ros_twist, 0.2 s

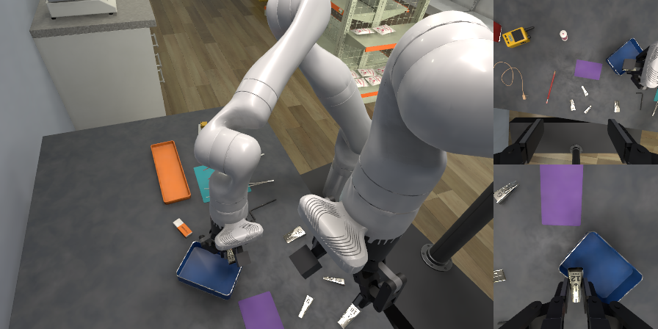R 533 -212 89, 0 1 -100, 99 -13 0, 19. L 460 3 316, 0 0 -100, 0 -100 0, 85. Camera 685 109 736, -35 -60 -72, -88 47 3

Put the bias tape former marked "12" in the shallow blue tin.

right_twist: {linear: {x: 0.159, y: -0.004, z: -0.054}, angular: {x: 0.00, y: 0.00, z: 0.00}}
right_gripper: {position: 0.011}
left_twist: {linear: {x: 0.000, y: 0.000, z: 0.000}, angular: {x: 0.00, y: 0.00, z: 0.00}}
left_gripper: {position: 0.085}
